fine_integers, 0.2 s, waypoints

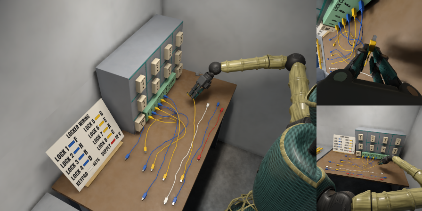R 731 -395 103, 36 56 -75, -32 -68 -66, 14. Base. Camera 295 818 1265, 36 -61 -71, -86 -51 0
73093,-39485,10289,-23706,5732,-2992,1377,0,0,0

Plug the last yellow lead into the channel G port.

74943,-39466,10320,-22486,4387,-2765,0,-2,1,1
